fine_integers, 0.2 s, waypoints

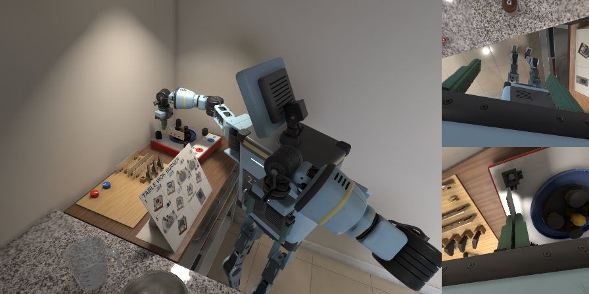R 81 -818 1055, 0 0 -100, -94 -33 0, 2. L 325 166 1288, 0 0 -100, 0 -100 0, 110. Base. Camera 762 402 1825, -59 -60 -54, -76 65 10
8056,-81779,105480,-25635,18129,5,229,32509,16606,128809,31388,-20,33,11000,0,0,0

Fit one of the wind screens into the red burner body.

7386,-81969,105180,-26119,17477,28,0,32596,16623,128682,31409,4,-2,11000,19,7,1
